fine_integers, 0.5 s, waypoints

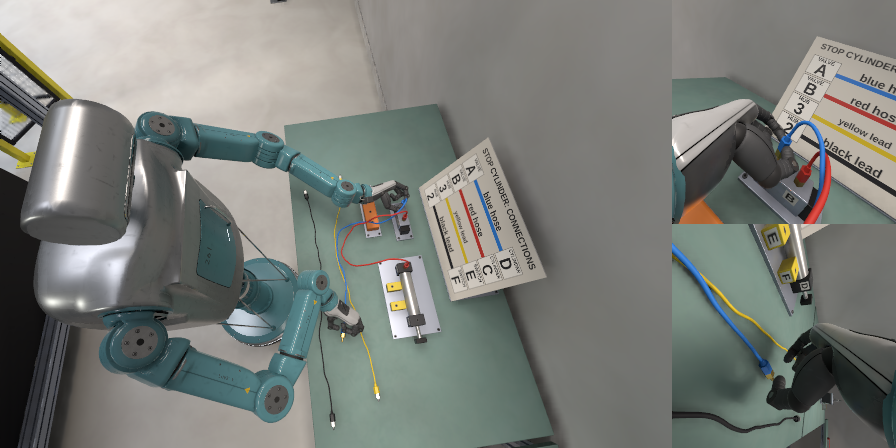R 432 -258 30, -22 -53 -82, 93 -37 0, 14, tips 17 26 107, 17 68 108, 6 43 74. L 699 112 89, 67 -54 -50, -64 -77 -2, 3, tips 18 -34 106, 20 -58 108, 6 -46 63. Base. Camera 445 -296 1006, 1 38 -93, 99 -14 -4
43244,-25756,3020,22469,15197,-7126,1438,1684,2637,10657,1744,6813,10824,643,4336,7380,69868,11153,8858,23230,-8549,13461,279,1829,-3389,10639,1952,-5783,10752,631,-4554,6269,0,0,0

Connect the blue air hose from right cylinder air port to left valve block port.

43142,-26079,-317,21623,16076,-6875,1502,1677,2617,10657,1665,6857,10812,643,4337,7392,69862,11160,8858,23231,-8546,13459,0,1890,-4280,10171,2050,-4901,10271,633,-4552,6279,-17,2,1
